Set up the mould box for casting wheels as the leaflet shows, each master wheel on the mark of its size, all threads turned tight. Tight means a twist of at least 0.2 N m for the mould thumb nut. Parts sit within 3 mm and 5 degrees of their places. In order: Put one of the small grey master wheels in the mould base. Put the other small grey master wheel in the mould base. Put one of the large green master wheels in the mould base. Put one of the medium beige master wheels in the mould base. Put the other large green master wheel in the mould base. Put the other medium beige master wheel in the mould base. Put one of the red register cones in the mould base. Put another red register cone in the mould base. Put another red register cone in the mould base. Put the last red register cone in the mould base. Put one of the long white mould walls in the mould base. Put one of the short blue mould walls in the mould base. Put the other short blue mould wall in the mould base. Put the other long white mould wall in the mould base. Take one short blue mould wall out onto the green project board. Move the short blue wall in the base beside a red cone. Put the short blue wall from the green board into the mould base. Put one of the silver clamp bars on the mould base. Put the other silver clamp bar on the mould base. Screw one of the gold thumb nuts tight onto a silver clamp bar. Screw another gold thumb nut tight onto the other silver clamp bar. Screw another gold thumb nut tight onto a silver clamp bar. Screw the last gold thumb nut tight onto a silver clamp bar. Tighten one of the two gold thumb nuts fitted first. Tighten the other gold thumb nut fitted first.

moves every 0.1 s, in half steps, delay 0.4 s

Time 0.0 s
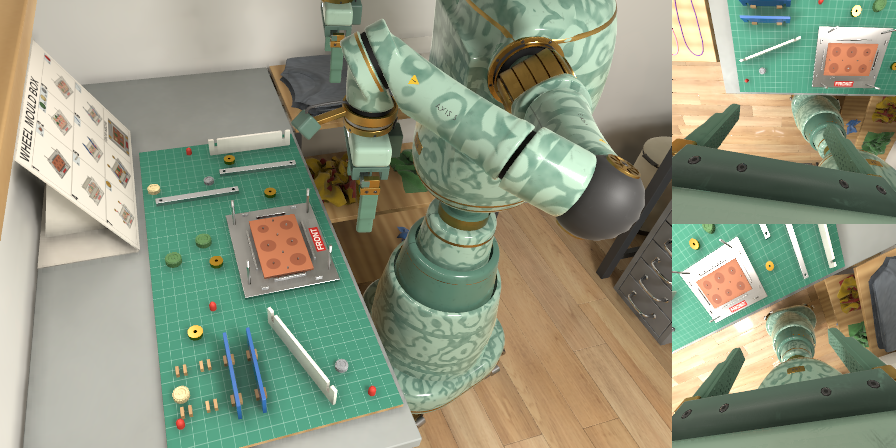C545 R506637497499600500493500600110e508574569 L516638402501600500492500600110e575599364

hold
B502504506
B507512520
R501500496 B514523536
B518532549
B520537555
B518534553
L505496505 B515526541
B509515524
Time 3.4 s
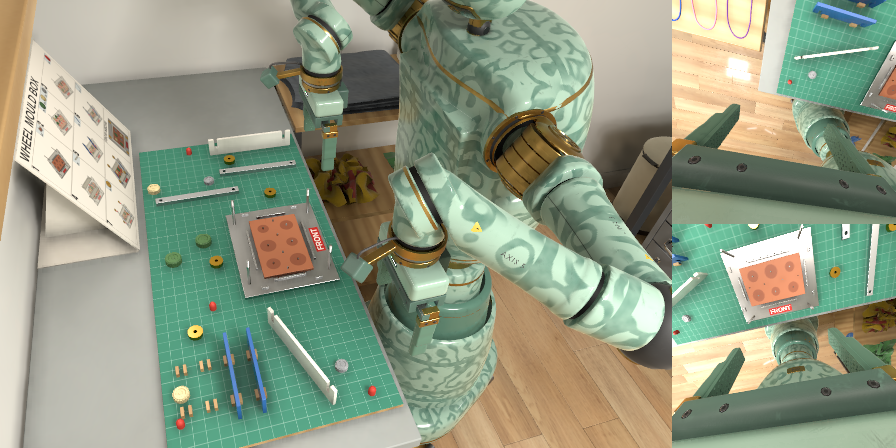C545 R501658458500600500472500596110e485588527 L530659367501600500472500596110e594625340

R502540501e492534494 L502540501e497552497
R502540501e492534494 L500540500e497550497
R500538500e492532494 L500542500e497544497
R501536502e495528495 L498540501e495540497
R502532501e496526495 L494540500501500498500e489538497
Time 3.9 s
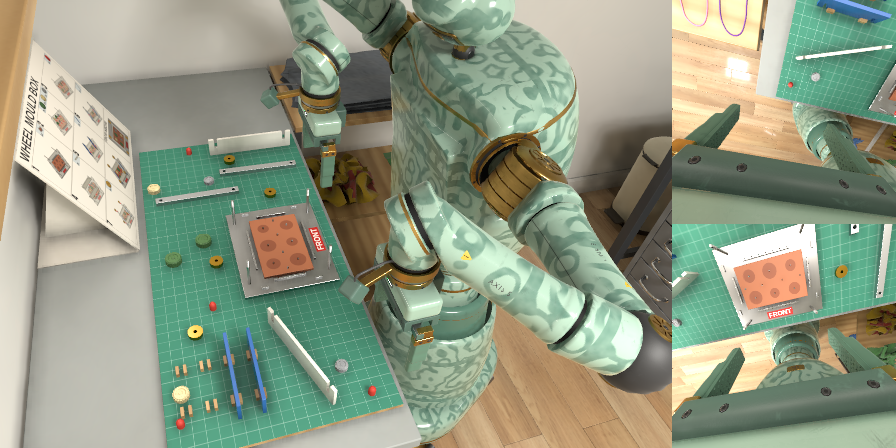C545 R501669458500600500472500596110e483596526 L530669367501600500472500596110e593638340

R502524501501500502500e499524496 L494534500e484536496
R502512501e502512499 L496520499501500498500e489524497
Re504502501
hold
hold
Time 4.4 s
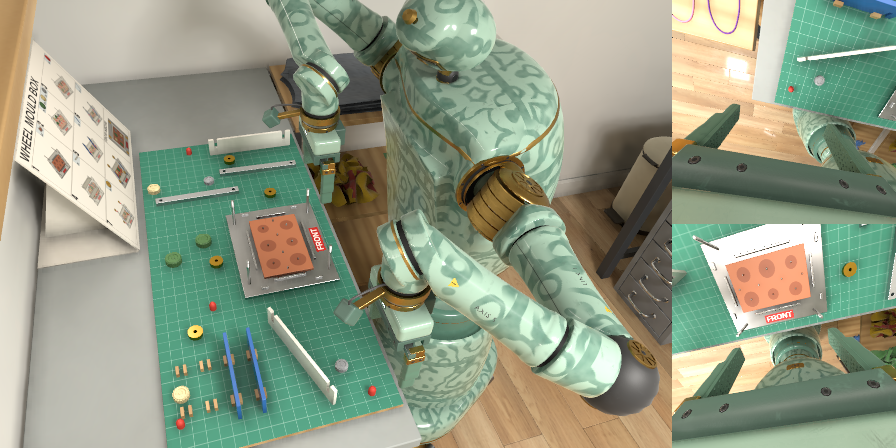C545 R501678458500600500472500596110e482604525 L529680367503600501471500596110e591649339

R500500500
R500500500500500500460 L500502500500500500460
R493504506500498500460 L495510505499504502460
R483510513500496500460 L489524513499510504460
R462520527499492498464 L474550528499522502470
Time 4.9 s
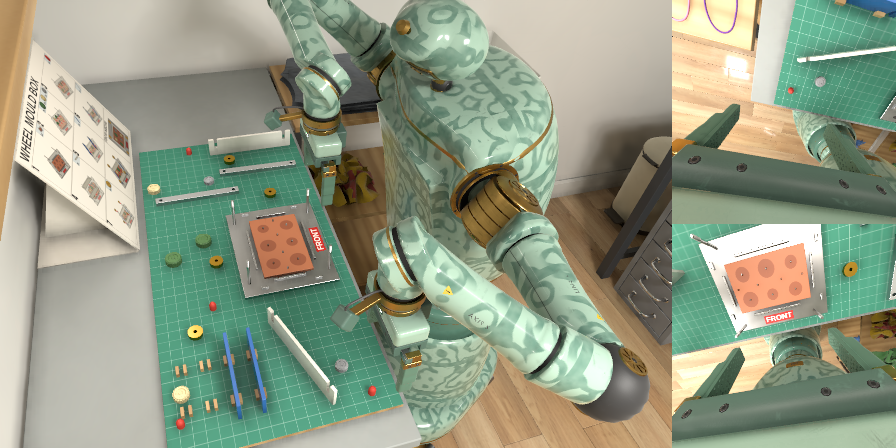C545 R501678458499600500472500596110e483604525 L529681367503600501471500596110e590650339

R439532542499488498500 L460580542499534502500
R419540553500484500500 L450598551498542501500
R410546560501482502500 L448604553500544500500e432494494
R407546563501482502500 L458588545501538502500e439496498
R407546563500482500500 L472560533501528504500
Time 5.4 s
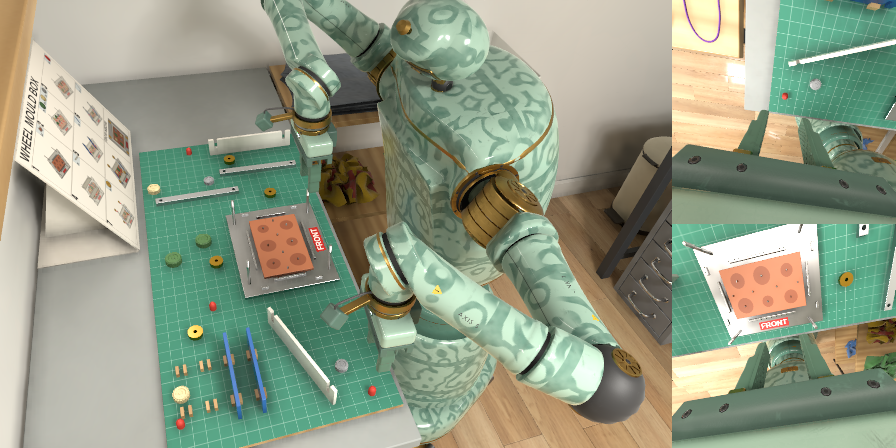C545 R494682463500600500467501594041e478609532 L524691372501600500486500599040e586650338

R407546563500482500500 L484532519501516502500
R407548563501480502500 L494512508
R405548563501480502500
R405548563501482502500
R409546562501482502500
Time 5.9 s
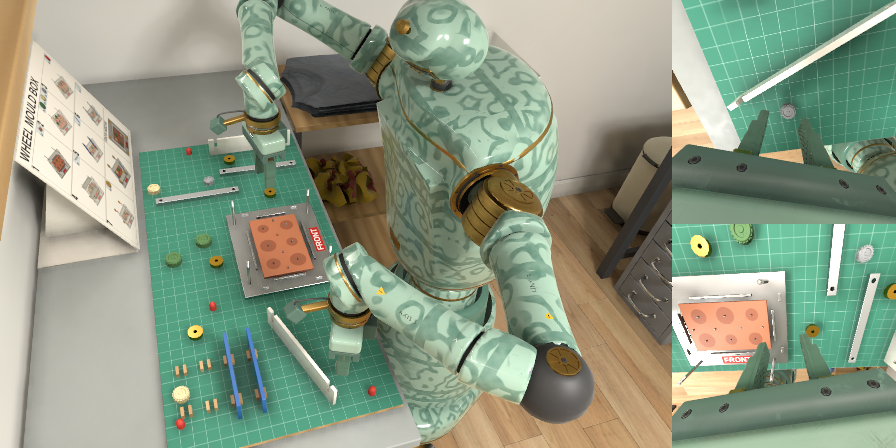C545 R470694479501600499452501588041e472625550 L515710381501600499515501599040e571650337

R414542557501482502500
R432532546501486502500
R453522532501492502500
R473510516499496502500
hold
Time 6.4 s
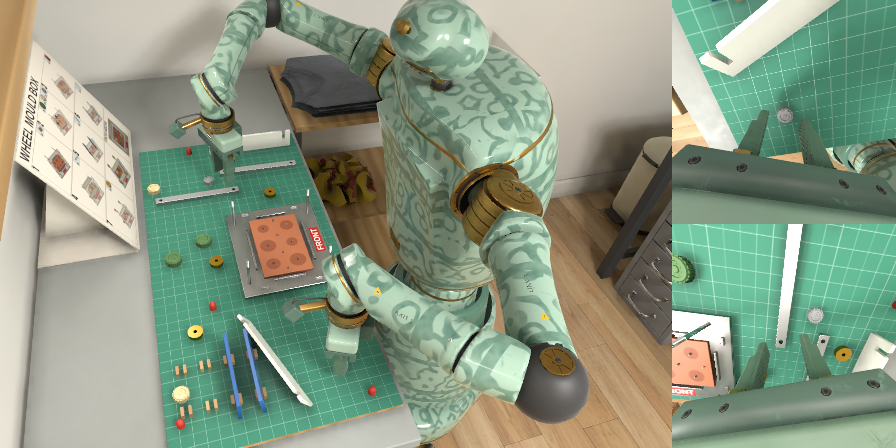C545 R446706495501600500438501578041e471639561 L514710382501600499515500599040e571650337

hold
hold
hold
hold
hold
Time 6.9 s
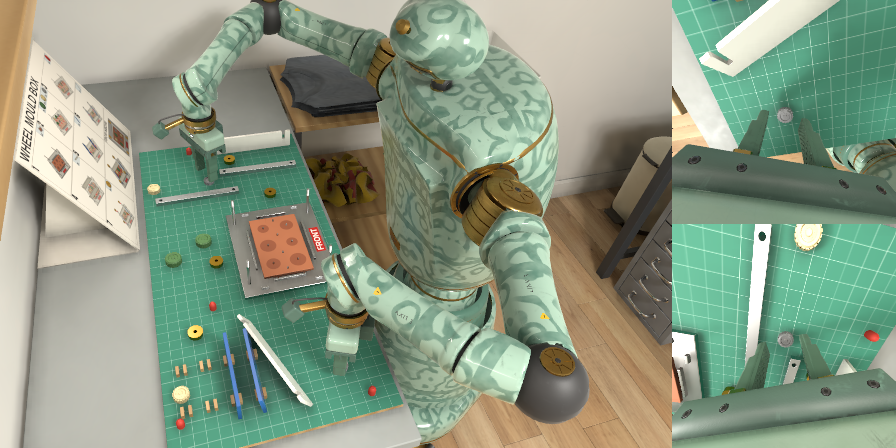C545 R439710499500600499435500576041e471643563 L514710382501600499515500599040e571650337

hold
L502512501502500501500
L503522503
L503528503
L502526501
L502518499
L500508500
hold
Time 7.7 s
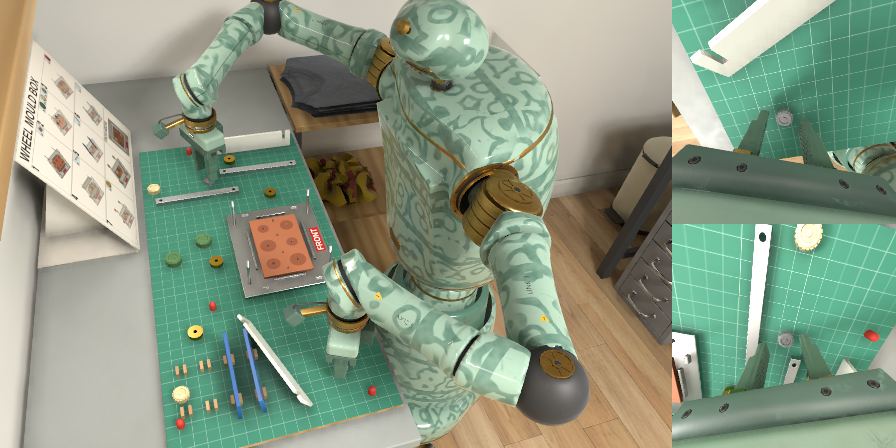C545 R439709499500600499435500576041e471643563 L515714382501600501515499599040e572651337

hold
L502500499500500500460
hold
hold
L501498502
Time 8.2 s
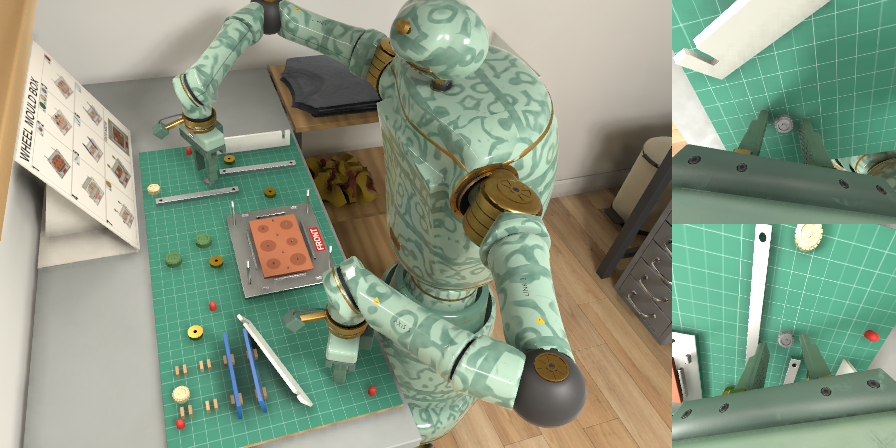C545 R439710499500600499435500576041e471643563 L515717382501600501515499599040e571652337

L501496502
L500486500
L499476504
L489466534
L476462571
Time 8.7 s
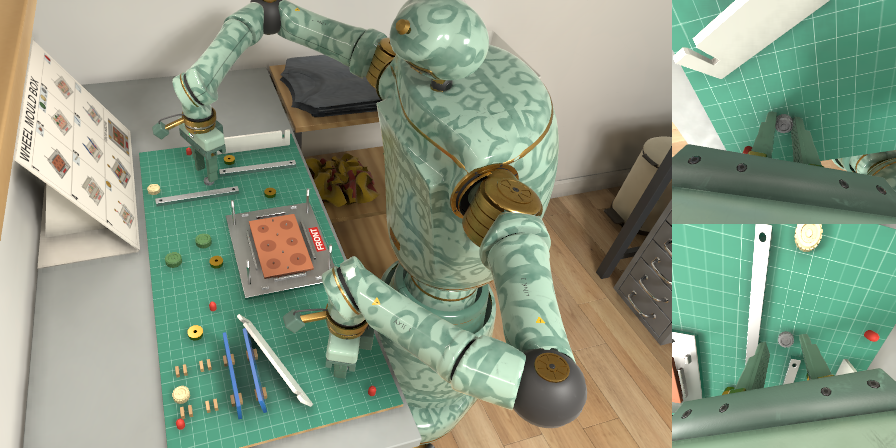C545 R439710499500600499435500576041e471643563 L515717382501600501515499599021e571652337

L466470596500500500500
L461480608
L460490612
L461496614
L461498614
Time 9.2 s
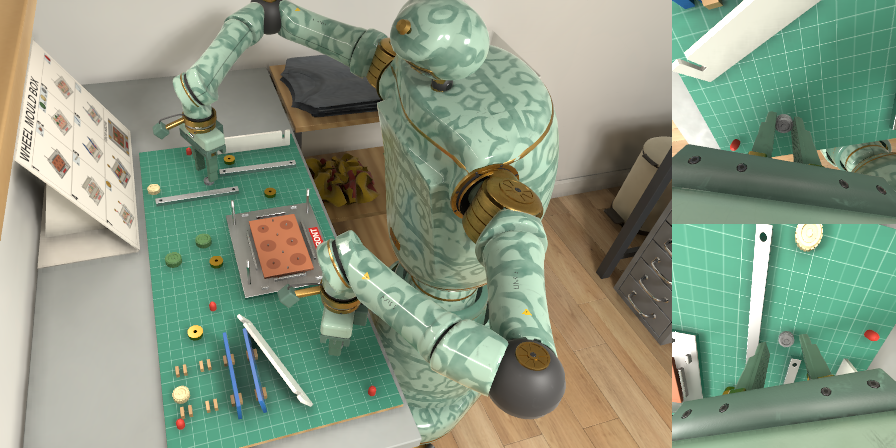C545 R439710499500600499435500576041e471643563 L510709394501600500515500599021e558647340

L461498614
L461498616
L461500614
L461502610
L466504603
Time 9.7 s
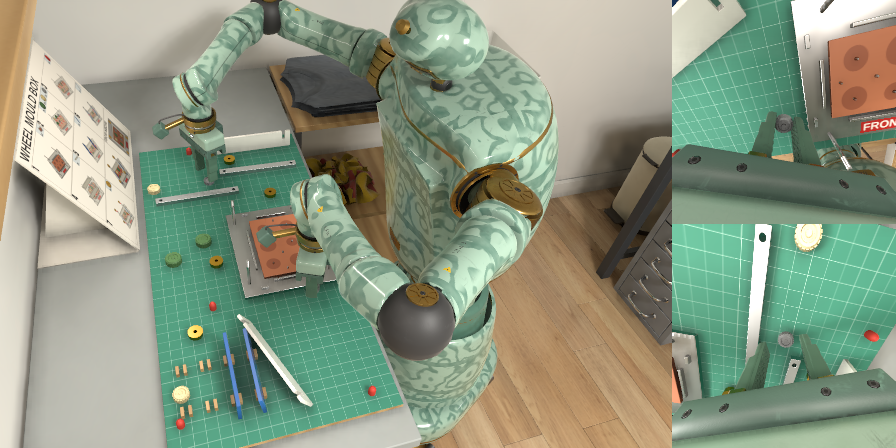C545 R439710499500600499435500576041e471643563 L500708423501600500515500599021e526640357

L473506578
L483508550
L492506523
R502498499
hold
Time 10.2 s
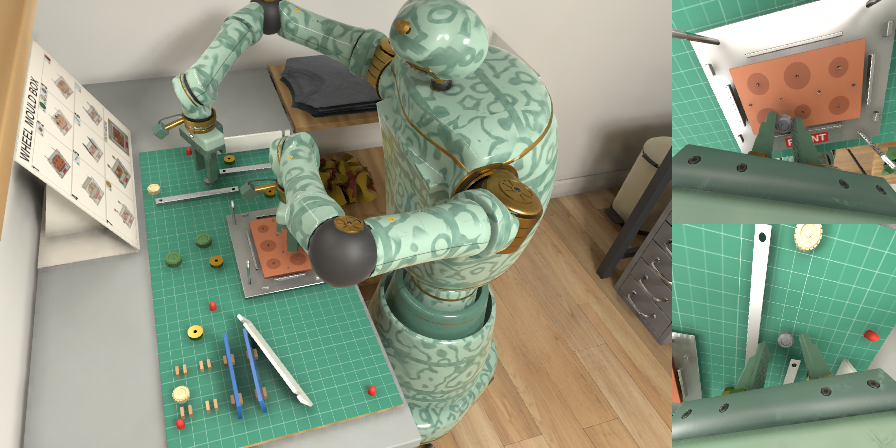C545 R439710499500600499435500576041e471643563 L491709449501600499515500599021e508638380

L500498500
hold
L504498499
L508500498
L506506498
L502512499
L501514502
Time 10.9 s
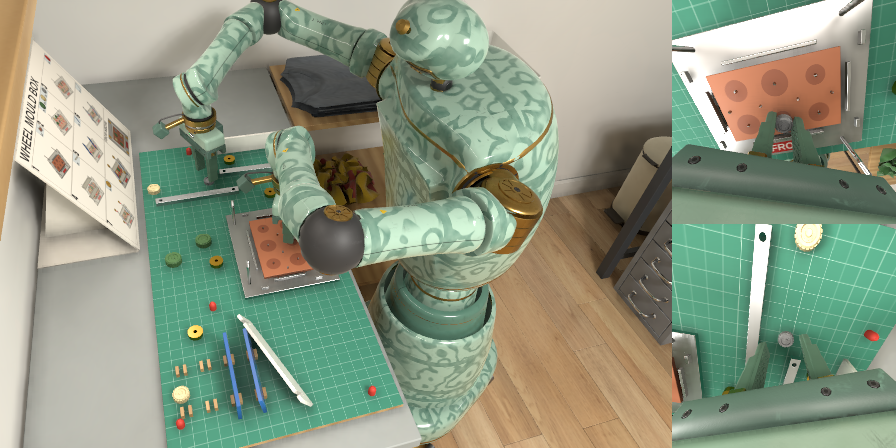C545 R439709499500600499435500576041e471643563 L490710452501600500515499599021e507639383

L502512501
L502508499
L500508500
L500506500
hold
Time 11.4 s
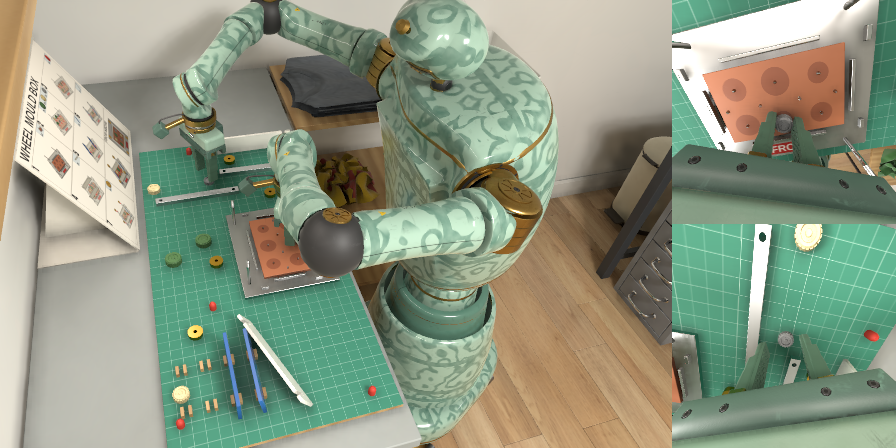C545 R439710499500600499435500576041e471643563 L491712452501600500515499599021e506640383

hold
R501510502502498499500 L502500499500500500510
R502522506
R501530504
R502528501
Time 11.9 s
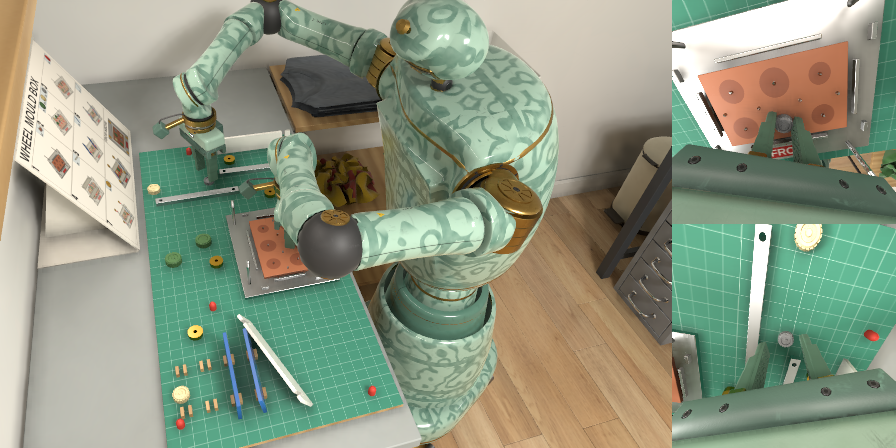C545 R439709499500600499435500576041e471643563 L491713452501600500515500599021e506641383

R502518499
R500508500501500502460 L500496500
R500502500 L500484500
L499470498501502502507
L494470487
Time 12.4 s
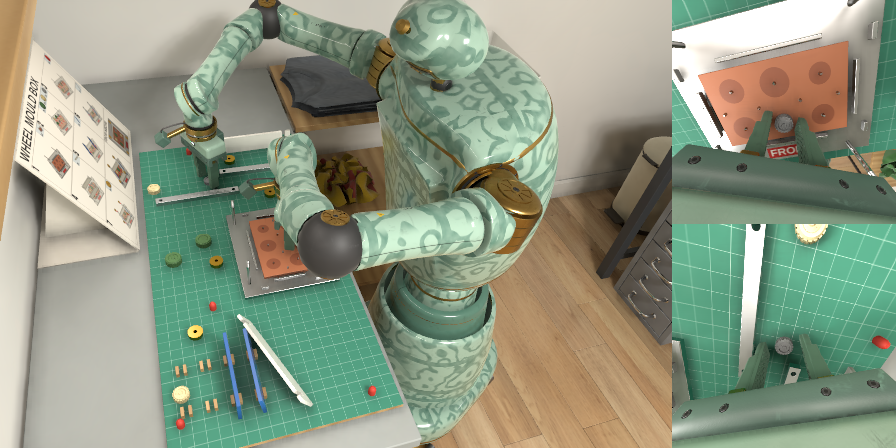C545 R439716500500600500434500575041e471646563 L491713452501600500515500599031e506641383

L488474470500504500500
L474466443500508500500
R502498499 L461454419500512500500
R502486499 L453446405500514500500
R505474496 L451446397499514498500
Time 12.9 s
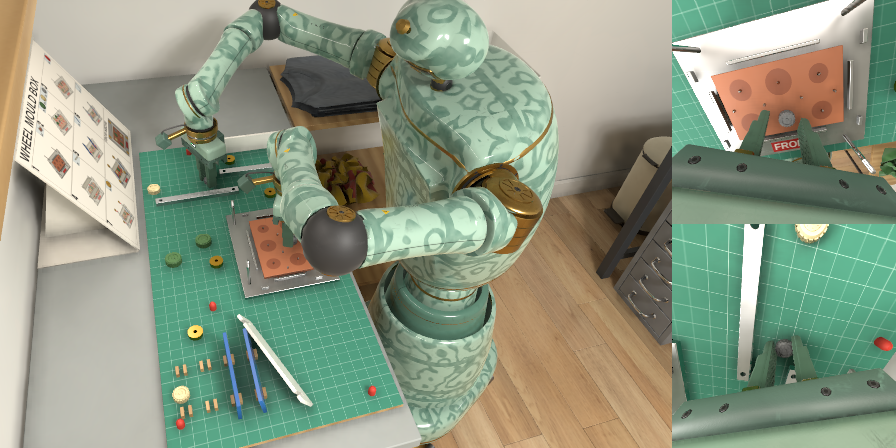C545 R439716500499600501434499575021e471646563 L489708449500600500516500599038e508638380

R526464472 L448460392500516500500
R551462443 L446482386498518501500
R571470419 L445506382498518501500
R579480408 L445520382498516501500
R582492405 L446528384498516501500
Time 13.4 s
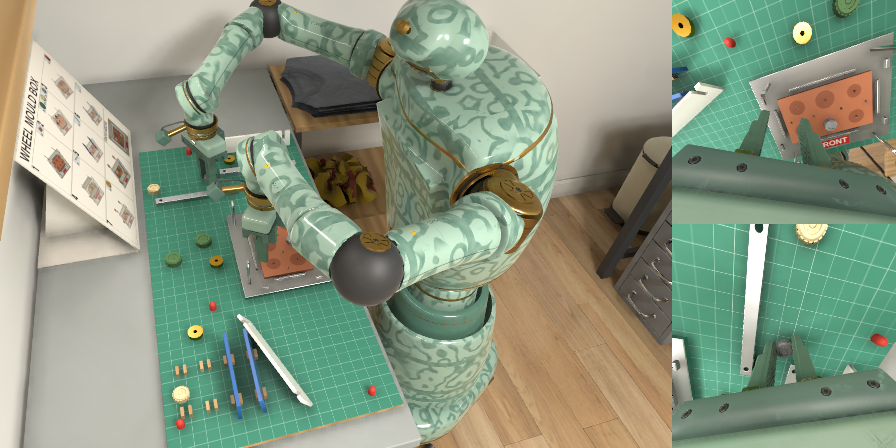C545 R441712498499600500434499575021e471644562 L477696425500600501528499596038e519636365

R582496405 L446530384498516501500
R581502410498500499500 L446532386498516501500
R574504416 L448536386498516501500
R557508435 L450540393498516501500
R538508457 L455544404499514502500
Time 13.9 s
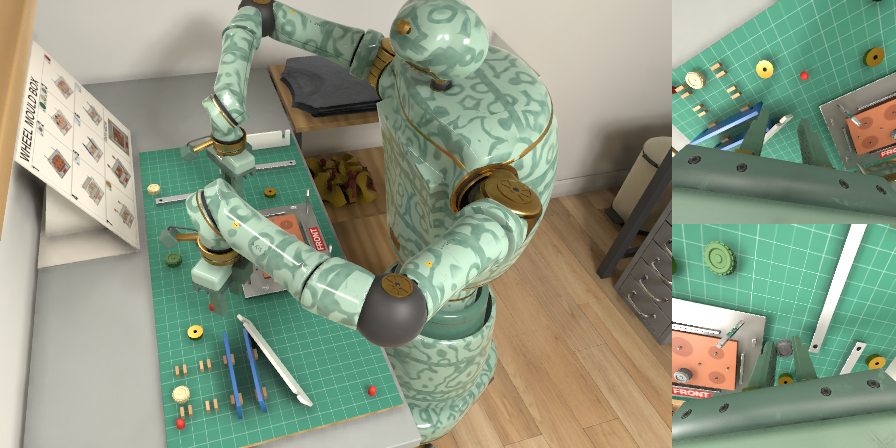C545 R461708475499600501434499575021e467637544 L462700395501600501543498590038e525645357

R519504480 L467536430499510502500
R507500494 L480524458498506501500
L490510480
hold
L498500501499500502500
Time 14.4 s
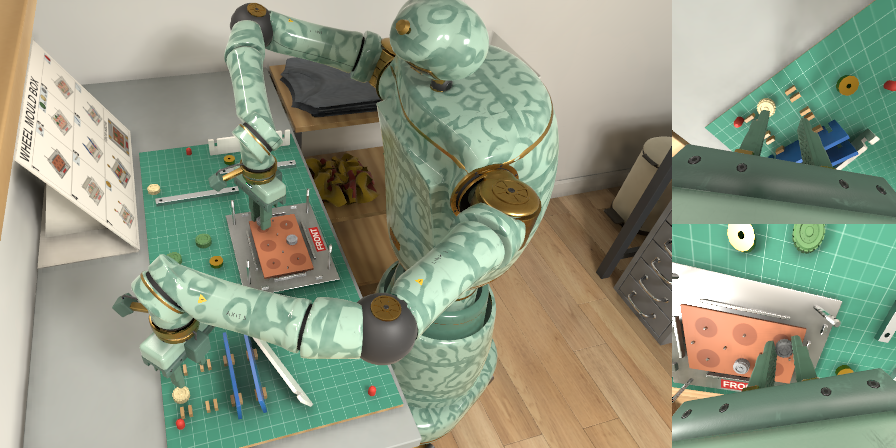C545 R473709460499600500434499575021e466635529 L451710370501600502554498584038e522654359

hold
hold
hold
hold
hold
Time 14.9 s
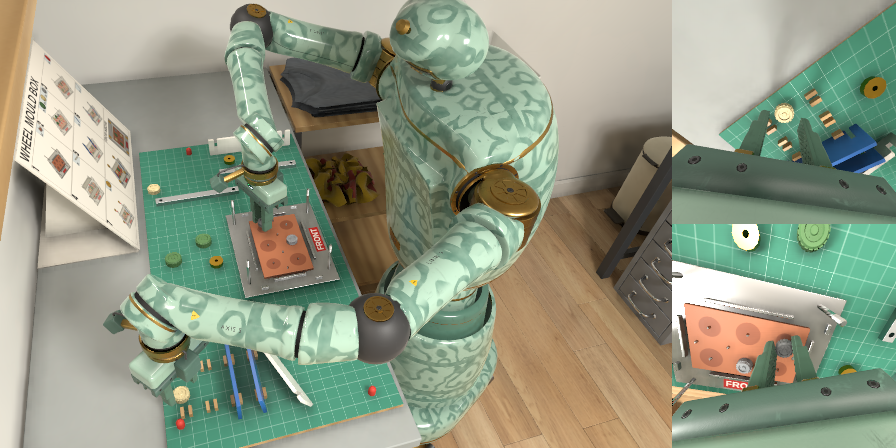C545 R474709460500600500434500575021e466635529 L449712367500600501555499584038e521655359

L501496502
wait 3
R500502500
R499504498500502500500
R500506500
R502506499
R502508501
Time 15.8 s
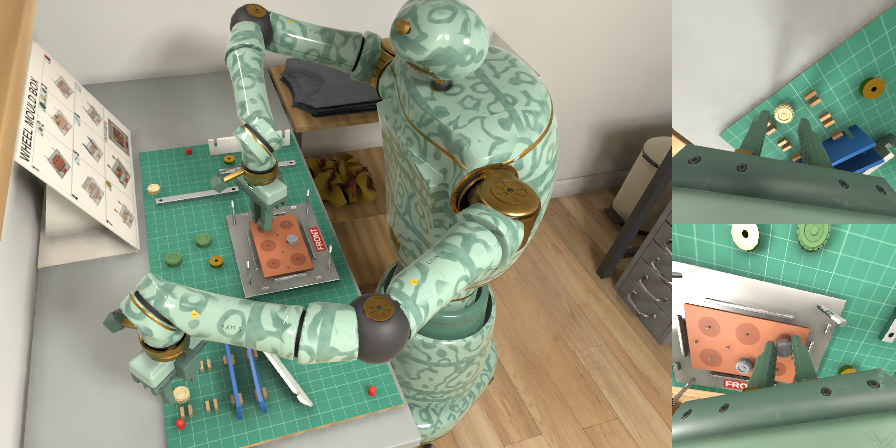C545 R473709460500600500434500575021e466636529 L449711367500600501555499584038e521655360

R502508499
R500508500
R500508500
hold
hold
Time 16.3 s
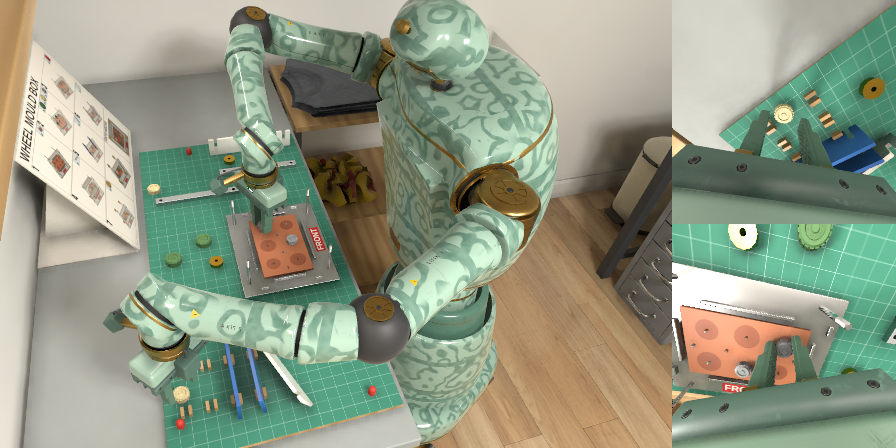C545 R473712460500600500435500576021e466637529 L449711367500600501555499584038e521655360

R502500501500500500510
hold
hold
R500498500
hold
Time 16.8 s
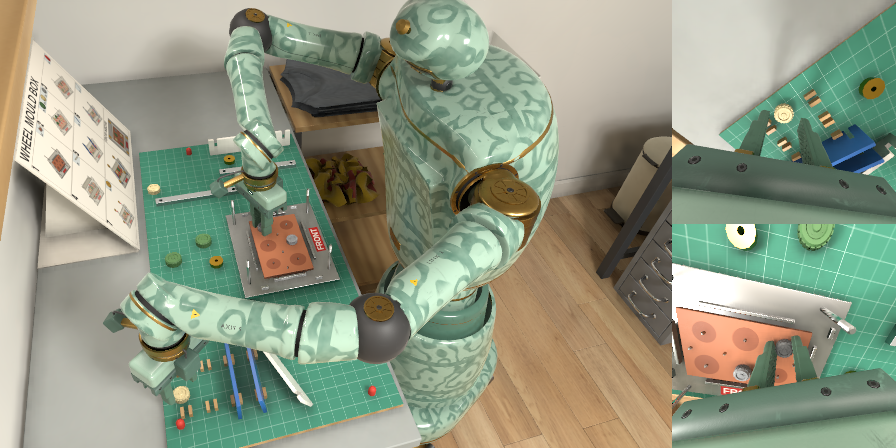C545 R473712460500600500435500576027e465637528 L449711367500600501555499584038e521655360

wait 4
R502486501
R500470500500500500519
R494460500
R487456497
R473430493
R455410487
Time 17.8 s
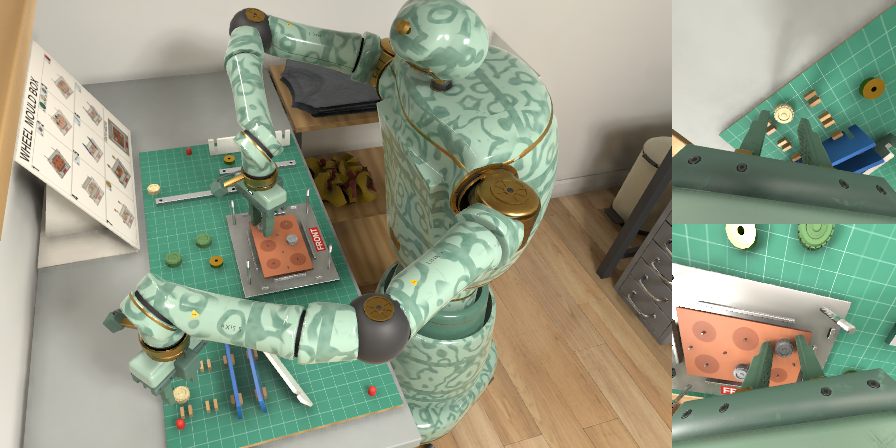C545 R473711460500600500435500576032e466636529 L449711367500600501555499584038e521655360

R426444481
R402502475
R400558475
R416582479
R442572487
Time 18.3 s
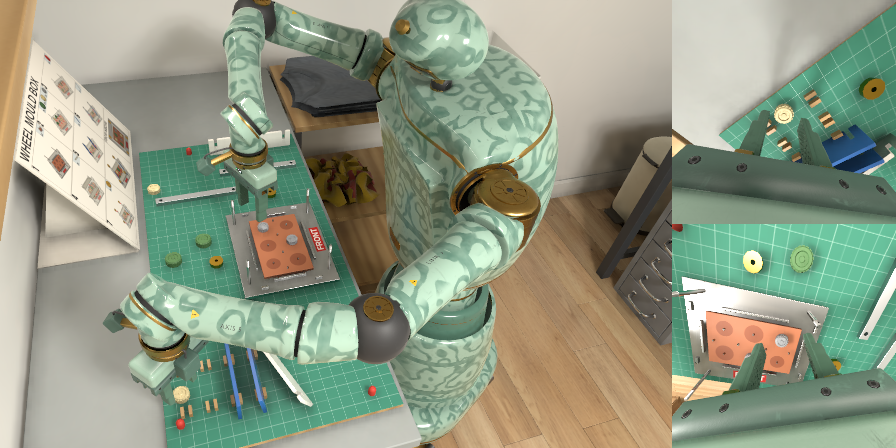C545 R466694458500600500435500576050e468628528 L449711367500600501555499584038e521655360

R464546491
R484522496
R496510499
R500502500
hold
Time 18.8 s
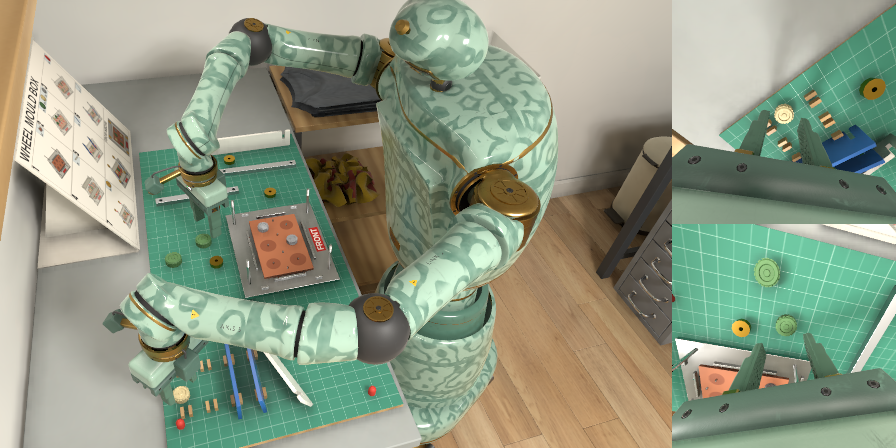C545 R445707452501600500435500576050e465642520 L449711367500600501555499584038e521655360

R500500500
R502510499
R502522501501498502500
R502530501
R501528502
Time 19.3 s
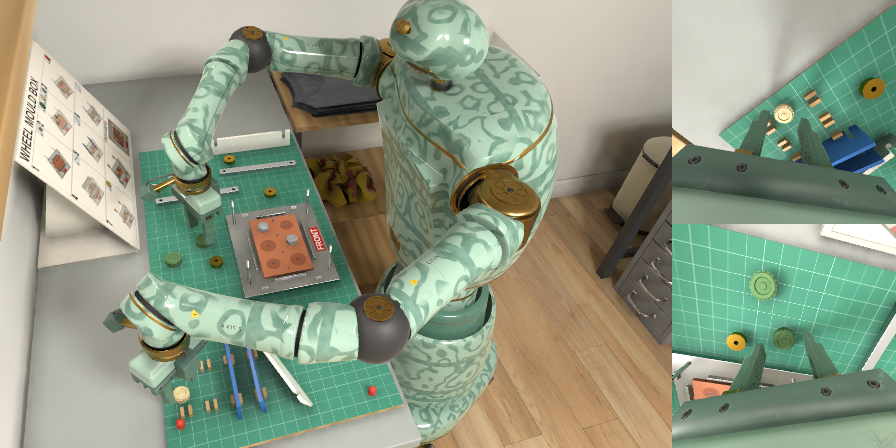C545 R443709452500600500435500576050e465643520 L449711367500600501555499584038e521655360

R500520500
R500508500
R502502499
hold
R502500501500500500460
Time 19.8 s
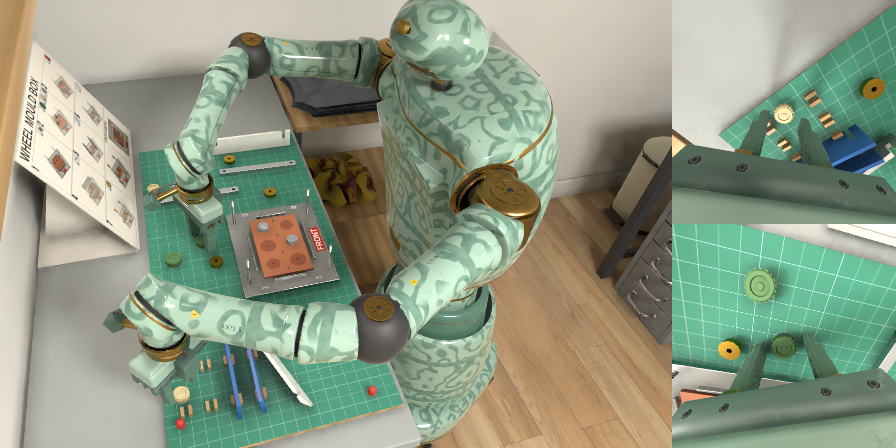C545 R443716452499600500434499575050e465647520 L449711367500600501555499584038e521655360

R502500501500500500460
R501498502500500500465
R500498500
R500492500
R502482499
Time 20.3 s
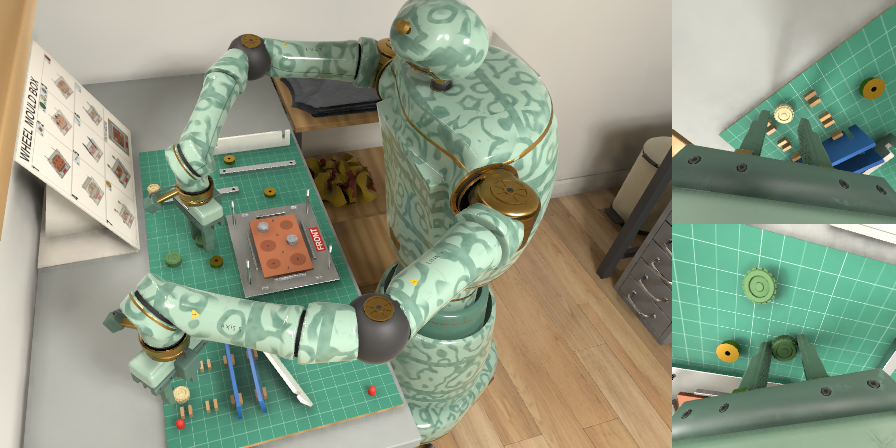C545 R444716452499600500434499575031e465647520 L449711367500600501555499584038e521655360

R520470499
R552462494
R580464491
R599472490
R605486488499502498500
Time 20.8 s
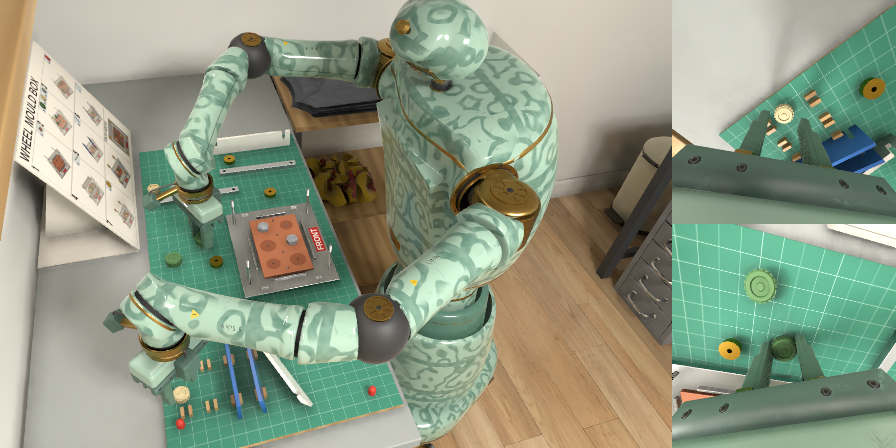C545 R445713452499600500434499575031e465645520 L449711367500600501555499584038e521655360

R605498488
R587506491
R561508494
R534506497
hold
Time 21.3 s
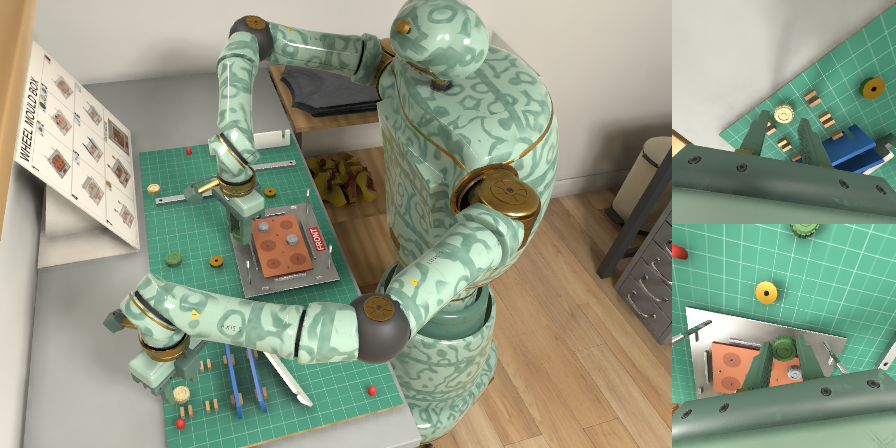C545 R468708449499600500435499576031e467636519 L449711367500600501555499584038e521655360

hold
R502500499
hold
R502502499
R502506499
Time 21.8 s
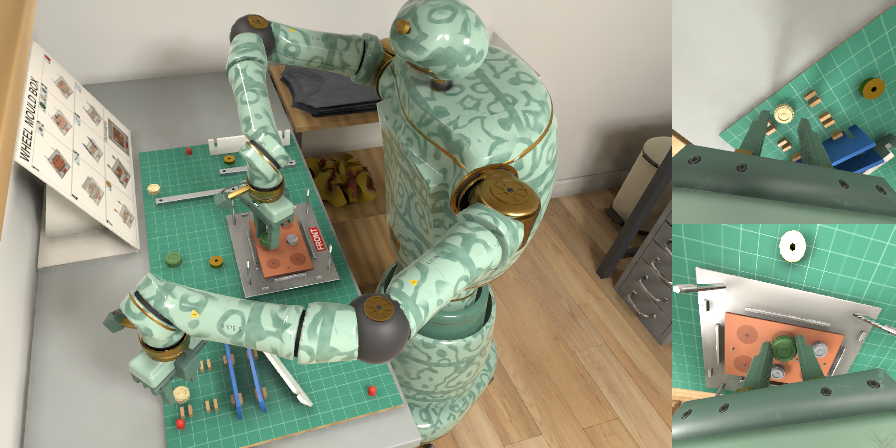C545 R477709448499600500435500576031e467636517 L449711367500600501555499584038e521655360

R502510499500498500500
R502510499
R500508500
R501508502
R502508501
hold
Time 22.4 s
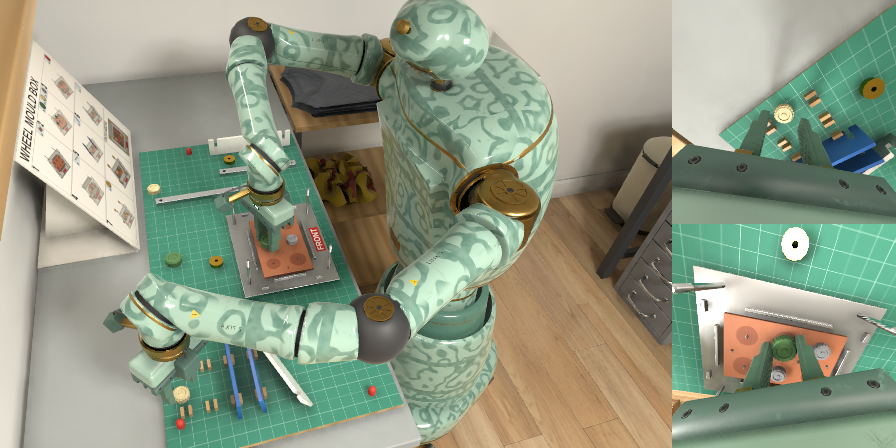C545 R477711448499600500434500575031e467637516 L449711367500600501555499584038e521655360

hold
R502500499499500498510 L501510502
L499522502498502501500
L499526502
L498524501
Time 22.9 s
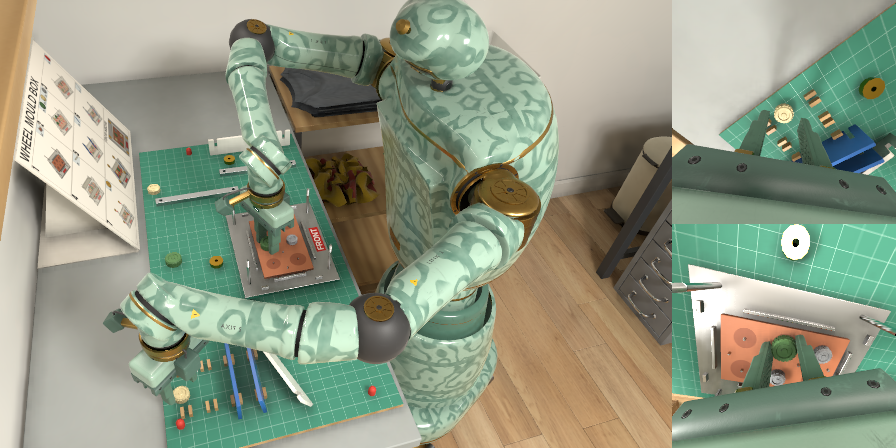C545 R477712448499600500434499575031e467638516 L449711367500600501555499584038e521655360

L500516500
R500496500 L502506499500500500462
R500482500 L502500499
R501466502500500500504
R491462506
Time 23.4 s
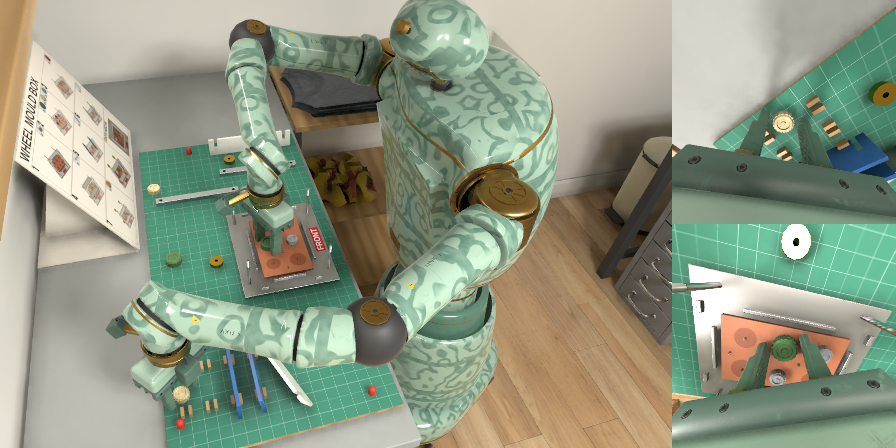C545 R477712448500600500434500575041e467638516 L448717368500600500556500583038e521658360

R479462514
R458446528
R438426540
R419436553 L502488501
R403464564 L504474505
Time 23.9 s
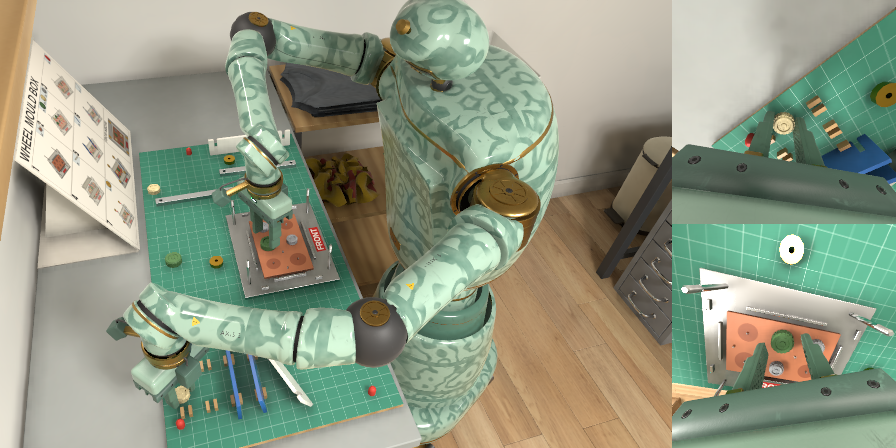C545 R475705449500600500434500575045e467634519 L449717367500600500556500583026e521658360

R393494571 L515460531500494500500
R391514571501500502500 L528450565500488500500
R395528570 L540444587500484500500
R394536568 L547444595502484499500
R394540568 L550452600502482499500
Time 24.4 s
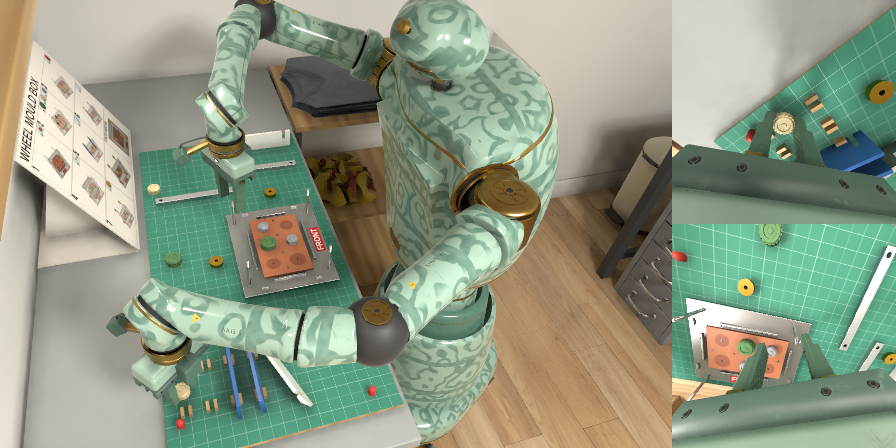C545 R453694463500600499434501575045e467631534 L450713370500600500554500584026e522656359

R396542568 L551464604501480498500
R401542564 L552468608501480498500
R408540558 L553470610503482497500
R431532544 L553468610503482497500
R458520528 L555470610501480498500
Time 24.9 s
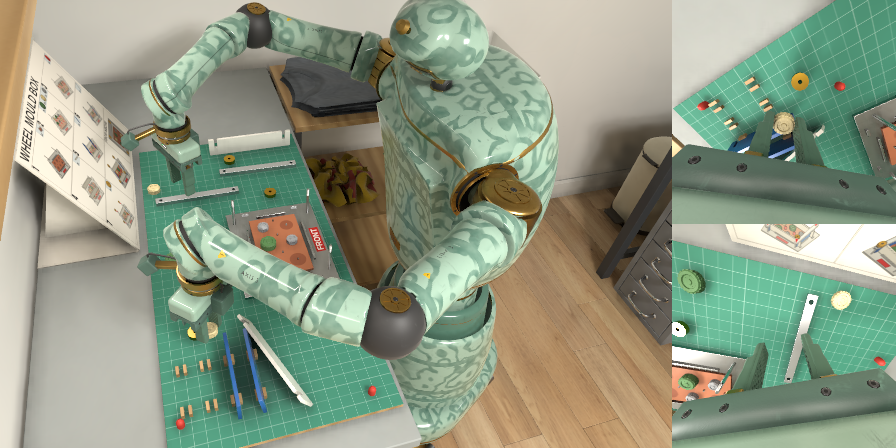C545 R426702481501600499434501575045e465642541 L461700394499600499541501591026e525646357

R481510513 L552486608500480500500
L550512600502482499500
R499500498 L541554582502486499500
L532582564502490499500
L522576544502492499500
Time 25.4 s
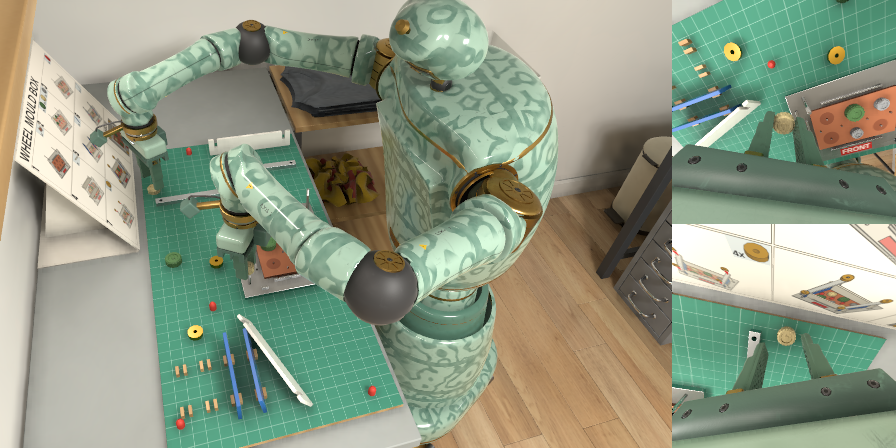C545 R410709491500600500434500575045e464649539 L475694421500600500524500597026e520636364

L514548527
L508522514
hold
hold
hold
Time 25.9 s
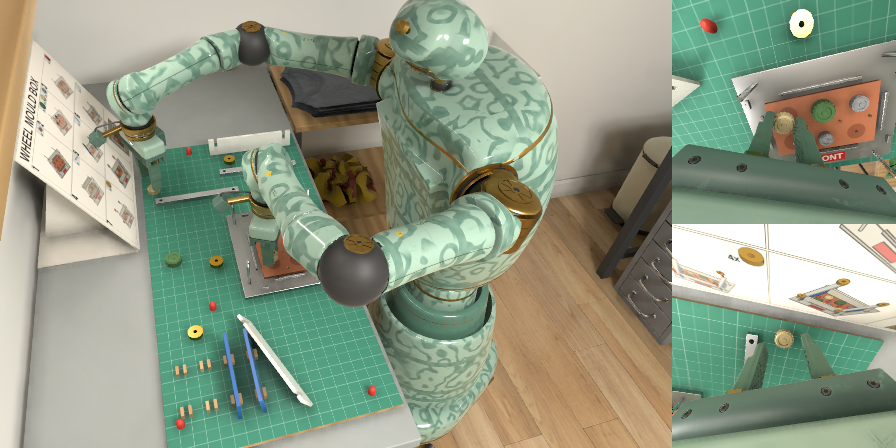C545 R410709491500600500434500575045e464649539 L482709436500600500515500599026e513641371

L502506499500498500500
L502512499
L502512499
L502510501
L502510501
L500508500
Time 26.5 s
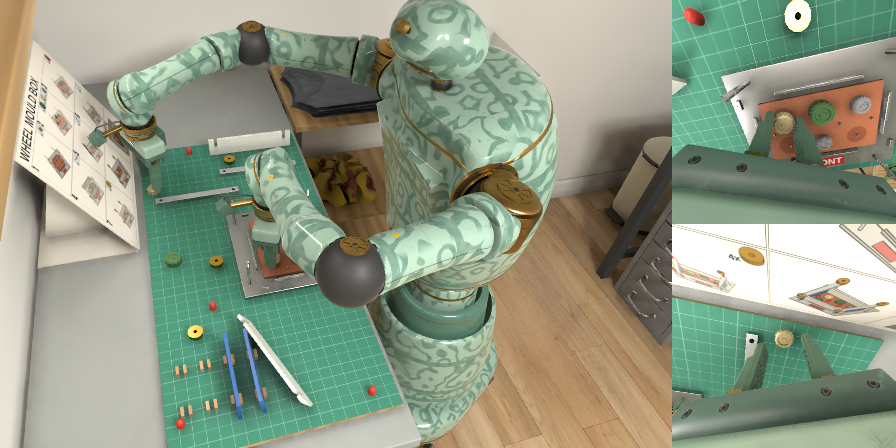C545 R410709491500600500434500575045e464649539 L482711437500600501514499599026e512643372

L500504500
hold
hold
L502502499498500501510
hold
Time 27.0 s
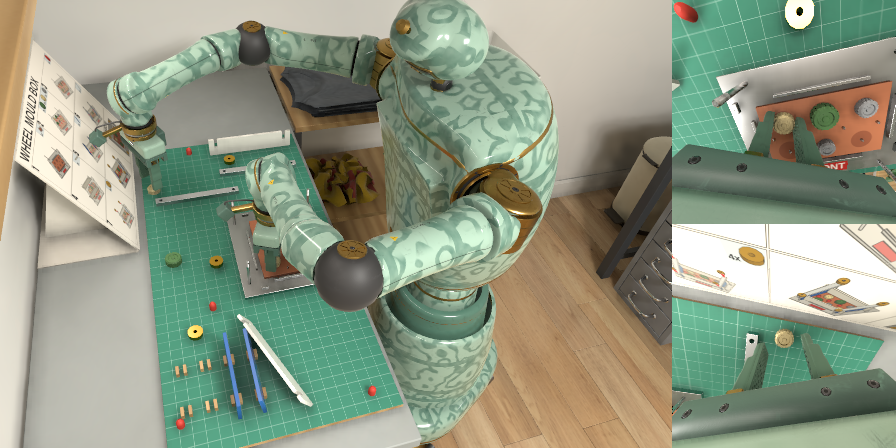C545 R410709491500600500434500575045e464649539 L482713437500600501515499599026e512644372

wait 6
L500490500
L500474500
L496460501500500500514
L490454503
L474442503
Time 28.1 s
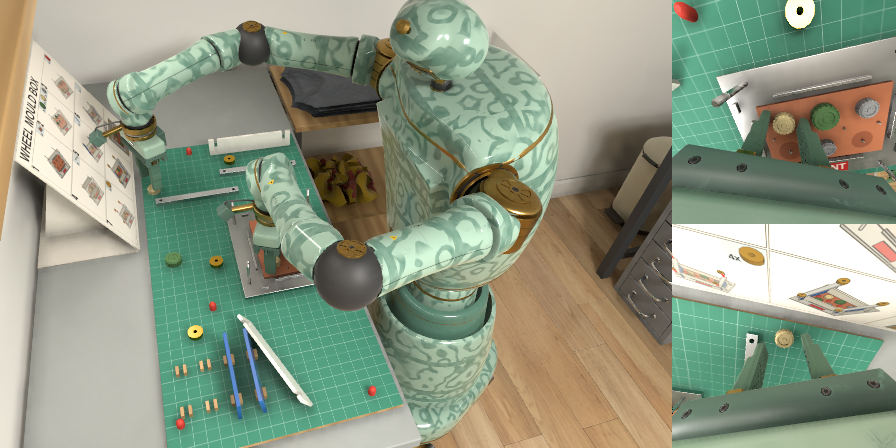C545 R410709491500600500434500575045e464649539 L482713437500600500515500599036e512643372

L453424502
L426438503
L400486506
L384530507
L377550506
